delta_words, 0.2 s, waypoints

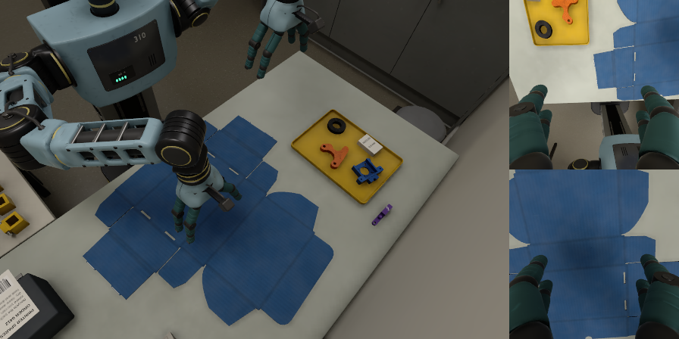R -59 614 261, 13 99 -11, -69 1 -72, 112, tips 19 -66 131, 19 66 131, -19 66 131, -19 -66 131. L 77 459 565, 0 100 0, -73 0 -68, 112, tips 19 66 131, 19 -66 131, -19 -66 131, -19 66 131. Base. Camera 739, 5 86 51, 100 -6 0

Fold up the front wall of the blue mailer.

R right 3 down 7 near 1 tipnear 1 ccw 5t500500500i500500500r500500500 L tipaway 0 B500500500
